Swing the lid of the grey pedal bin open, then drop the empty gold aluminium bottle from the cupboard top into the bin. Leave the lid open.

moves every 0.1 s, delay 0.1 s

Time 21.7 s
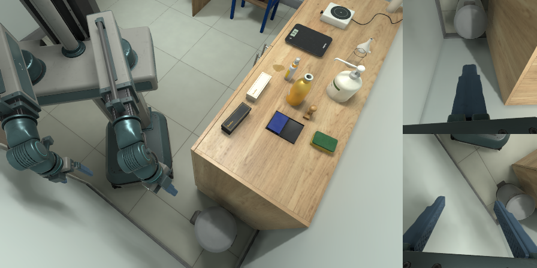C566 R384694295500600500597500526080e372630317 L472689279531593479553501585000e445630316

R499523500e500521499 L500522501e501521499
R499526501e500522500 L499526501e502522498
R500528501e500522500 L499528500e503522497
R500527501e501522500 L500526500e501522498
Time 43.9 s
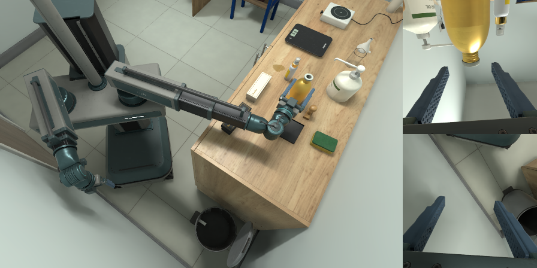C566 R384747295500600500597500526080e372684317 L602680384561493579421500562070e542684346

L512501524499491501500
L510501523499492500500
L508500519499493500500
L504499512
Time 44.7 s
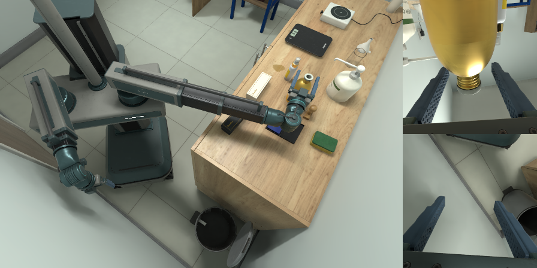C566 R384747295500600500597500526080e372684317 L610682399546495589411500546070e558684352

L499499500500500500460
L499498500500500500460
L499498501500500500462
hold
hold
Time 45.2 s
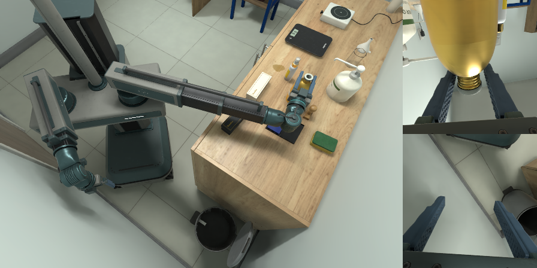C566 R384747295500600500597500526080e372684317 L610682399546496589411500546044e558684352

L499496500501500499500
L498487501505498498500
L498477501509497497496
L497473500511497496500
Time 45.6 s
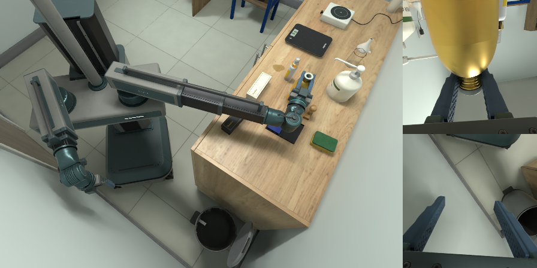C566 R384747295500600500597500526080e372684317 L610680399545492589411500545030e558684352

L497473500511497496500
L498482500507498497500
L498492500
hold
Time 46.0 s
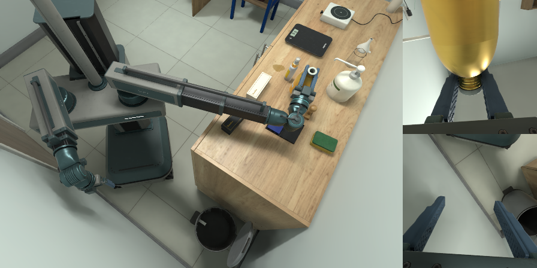C566 R384747295500600500597500526080e372684317 L610671399541478589409498542030e561684352

hold
L489492481503500501500
L479487461506501501500
L475486451507501501500
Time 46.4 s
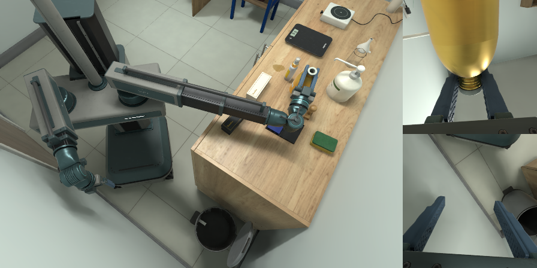C566 R384747295500600500597500526080e372684317 L608670396541476588409497541030e559684349

L475486452506501501500
L477488452506503500500
L478488452505504499500
L479490451504505499500
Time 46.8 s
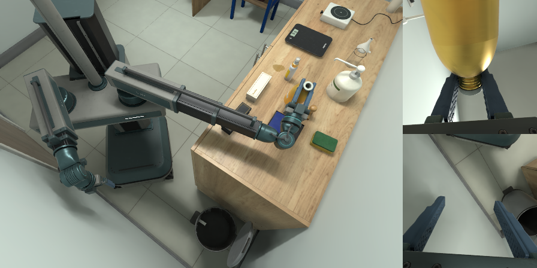C566 R385747295500600500597500526080e372684317 L597665374544468584410492544030e548684334

L481492450503506499500
L483494449501507499500
L485495448501509498500
L485496448500510498500
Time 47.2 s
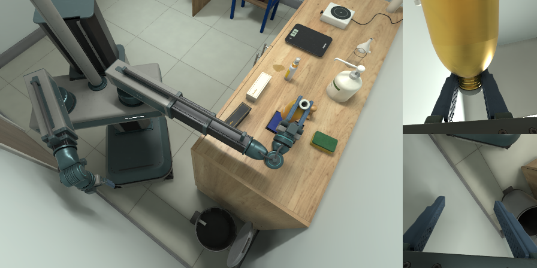C566 R384747295500600500597500526080e372684317 L590662355550465579414491550030e537684318

L484496449499510498500
L483497449499510498500
L481497450499510498500
L479497450499510498500
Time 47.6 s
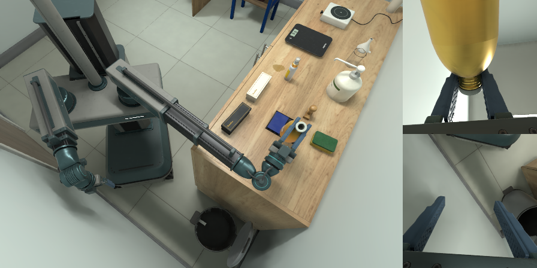C566 R384747295500600500597500526080e372684317 L582662330561463570423494563030e526684303

L478497451498510498500
L478498451498511498500
L477500452498511499500
L476502452497511500500
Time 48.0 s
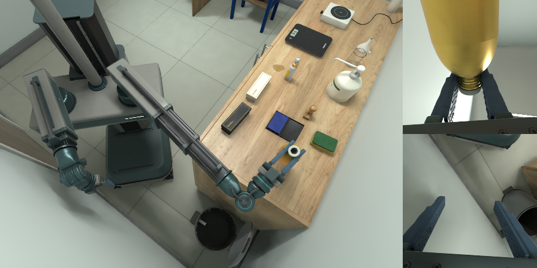C566 R384747295500600500597500526080e372684317 L572662308570463561434498575030e513684289

L476505453496511501500
L475509454495511503500
L474512455495511505500
L472516458494510507500
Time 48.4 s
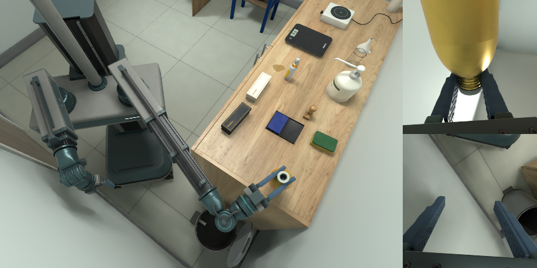C566 R384747295500600500597500526080e372684317 L562665287580468551447501585030e498684276

L471522462493509509500
L474528470493507512500
L478534478493505515500
L481538485492504517500
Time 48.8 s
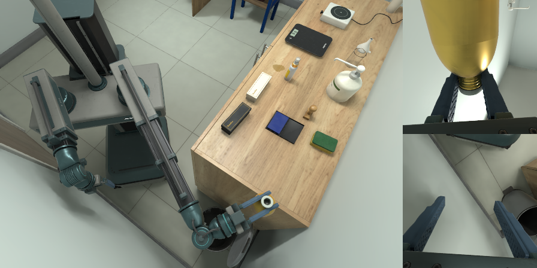C566 R384747295500600500597500526080e372684317 L550675270590484541458503591030e483684267

L482539488492503517500
L482539490493502517500
L480539491493502518500
L479538492493501518500
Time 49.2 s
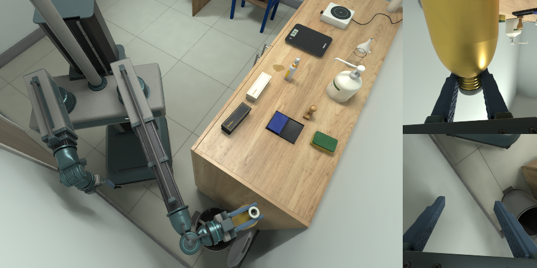C566 R384747295500600500597500526080e372684317 L542692264592511537462502593030e475684264

L477537492494501518500
L475537491494501518500
L476533492494501517500
L485520496496501511500
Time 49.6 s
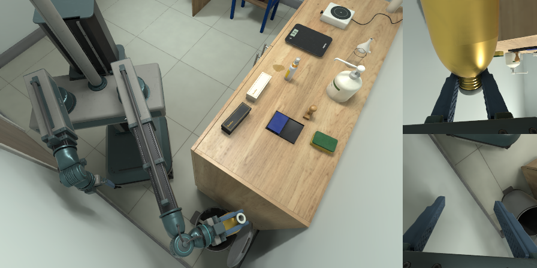C566 R384747295500600500597500526080e372684317 L532708260586538533464501593030e469684263

L494506500
L499500501
hold
hold
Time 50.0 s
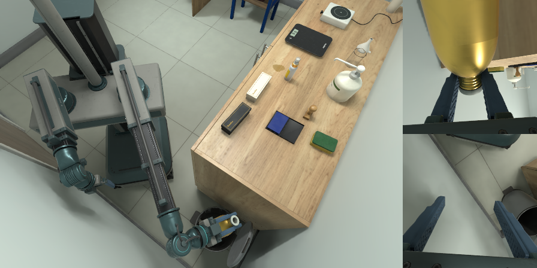C566 R384747295500600500597500526080e372684317 L528714259582547531464500593030e468684263

R499500501 L499499501
R499503501e500504500 L499502501e500504500
R500507501e500508500 L499506501e500508500
R500511501e501512500 L500510501e500512500
R500514501e500515500 L500513501e500515500
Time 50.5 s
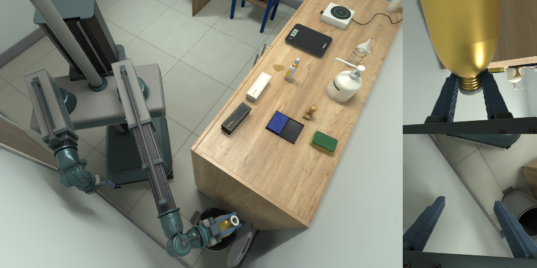C566 R384749295500600500597500526080e372686317 L528716259582547531464500593030e468686263

R499517500e500518500 L500516501e500518500
R499519500e500520500 L499519501e500520500
R499522501e500521500 L499522501e501521500
R500525501e500522500 L499524501e501522500
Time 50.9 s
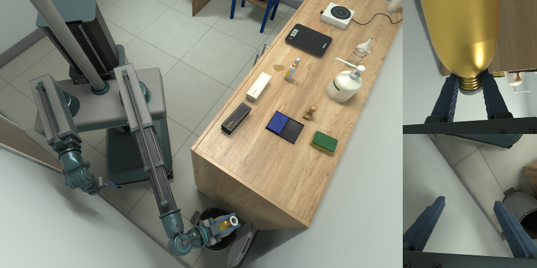C566 R384756295500600500597500526080e372693317 L528723259582547531464500593030e468693263

R500527501e501522500 L500526501e502522500
R500527501e500522500 L500525500e501522500
R499527501e500522500 L499523500e501522499
R499527501e500522500 L499523501e500522500
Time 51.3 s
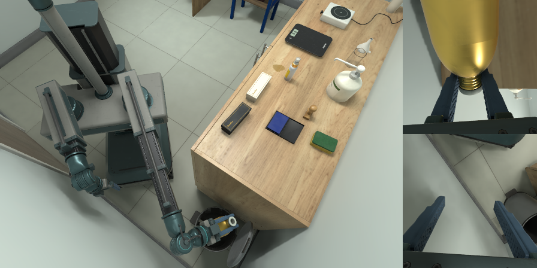C566 R384766295500600500597500526080e372703317 L528734259582549531464500593030e469703263

R499527500e500522500 L499523501e500522500
R500528500e501522499 L499524501e501522500
R500528501e501522500 L499523501e501522500
R500527501e500522500 L500523501e501522500
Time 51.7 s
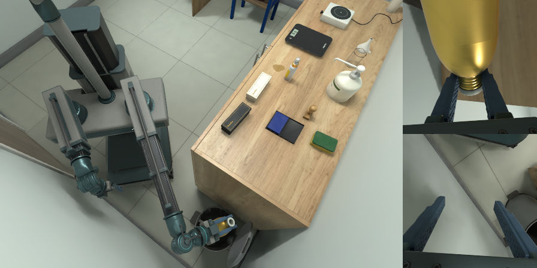C566 R384776295500600500597500526080e372713317 L528744259581549531464500593030e469713263

R499528501e500522500 L500523501e501522500
R499528500e500522500 L500523500e501522500
R500528501e500522500 L499523500e500522500
R500527501e501522500 L499522501e500522500
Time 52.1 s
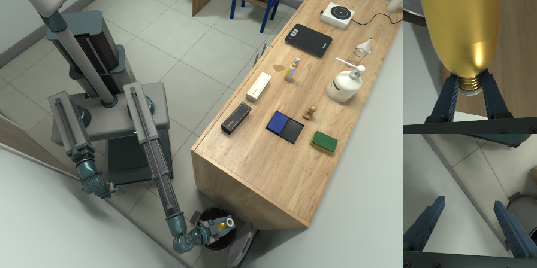C566 R384786295500600500597500526080e372723317 L528754259582549531464500593030e469723263

R500527501e500522500 L499522501e500522500
R499527500e500522499 L499523501e500522500
R499528500e500522499 L499524501e501522500
R500528501e500522500 L500524501e501522500
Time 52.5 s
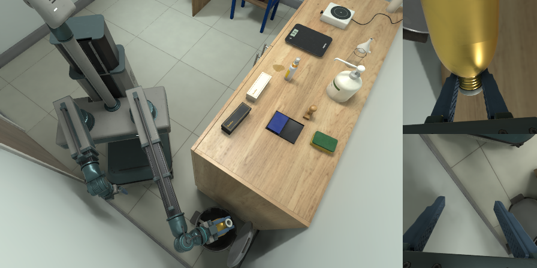C566 R384796295500600500597500526080e372733317 L528764259582549531464500593030e469733263

R500527501e501522500 L500522500e501522499
R500527500e500522500 L500522500e500522499
R499527500e500522500 L499523501e500522500
R499527501e500522500 L499523501e500522500
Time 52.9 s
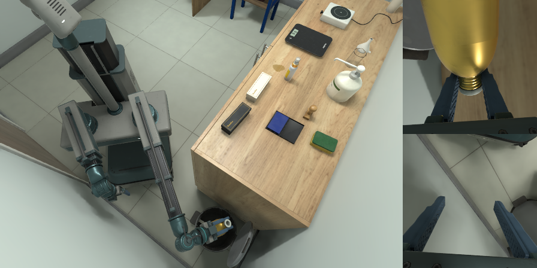C566 R384805295500600500597500526080e372743317 L528773259582549531464500593030e469743263

R500528501e500522500 L499524501e501522500
R500528500e501522500 L500523500e501522500
R500527500e500522500 L500522500e501522500
R499527501e500522500 L500523501e500522500
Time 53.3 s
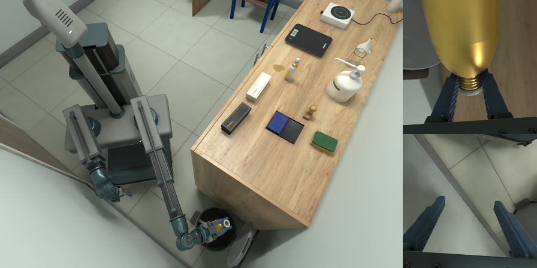C566 R384816295500600500597500526080e372753317 L528784259582549531464500593030e469753263

R500527501e500522500 L499523501e500522500
R500527500e500522500 L499523501e500522500
R500528500e500522500 L499523500e500522500
R499527501e500522500 L500523500e501522500
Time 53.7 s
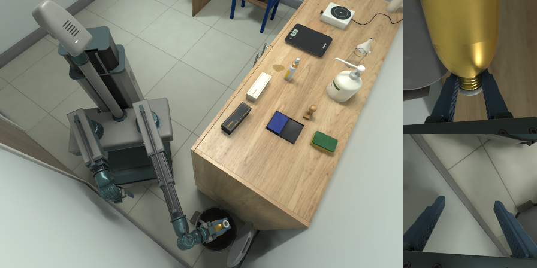C566 R384826295500600500597500526080e372763317 L528794259582549531464500593030e469763263

R499528501e500522500 L500523500e501522500
R500527500e500522500 L500522501e500522500
R500526500e501522499 L499521501e500522500
R500524501e500522500 L499520501e499522500
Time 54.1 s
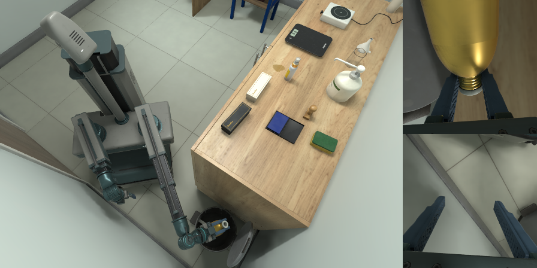C566 R384836295500600500597500526080e372773317 L528804259582549531464500593030e469773263

R500520501e500521500 L499517500e499521499
R500515500e500516500 L500513500e499516499
R500510500e500511499 L500508501e500511500
R499505500e500507500 L500504501e500507500
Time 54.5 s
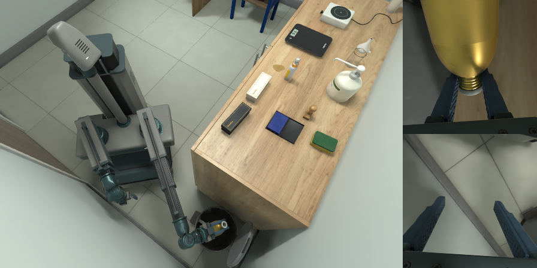C566 R384844295500600500597500526080e372782317 L528812259582547531464500593030e468782263

R499502501e500503500 Le500503500
Re500501500 L500499500
R500499500
hold
hold
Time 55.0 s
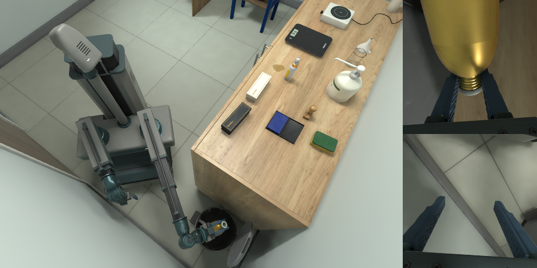C566 R384847295500600500597500526080e372784317 L528814259582547531464500593030e468784263

L499498501500500500540
hold
hold
hold
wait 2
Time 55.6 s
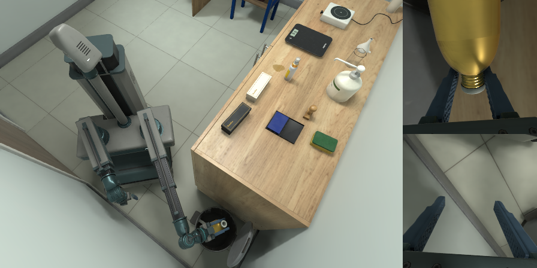C566 R384847295500600500597500526080e372784317 L528814259582547532464500593046e468784263

hold
hold
hold
L492496511502497499500
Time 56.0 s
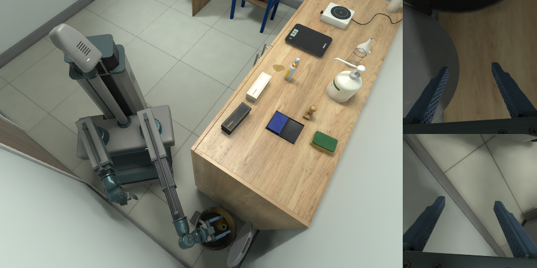C566 R384847295500600500597500526080e372784317 L528814259582547532464500593070e468784263

L479491526505493498500
L471487536506491497500
L469486539506491496500
L477489529505493497500
